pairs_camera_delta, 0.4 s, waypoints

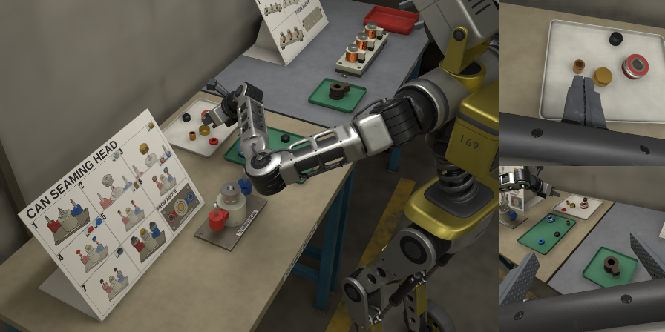R 485 -453 1583, -93 35 13, -17 -70 69, 110. L -124 -134 1562, -59 24 77, 59 -53 61, 0. Base. Camera 1004, -1 -76 -65

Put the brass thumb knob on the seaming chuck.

R: position x=+0 y=+0 z=+0 | L: position x=-14 y=-16 z=+57 rotation rx=+0.0 ry=+3.4 rz=+3.1 grip=+60 | base forward=+0 left=+0 turn_left=+0.0
